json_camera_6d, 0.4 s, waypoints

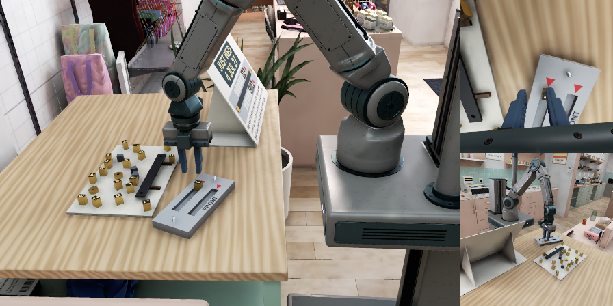R -96 37 1085, 6 87 49, 99 3 -17, 26. Base. Camera 629, -6 -87 -49
{"arm": {"position": [-0.096, 0.037, 1.085], "rotation": [0.158, -0.490, 0.857, 0.986, 0.029, -0.166], "gripper": 0.026}, "base": [0.000, 0.000, 0.000]}

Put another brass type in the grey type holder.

{"arm": {"position": [-0.132, 0.007, 1.140], "rotation": [-0.563, -0.372, 0.738, 0.824, -0.320, 0.467], "gripper": 0.026}, "base": [0.000, 0.000, 0.000]}
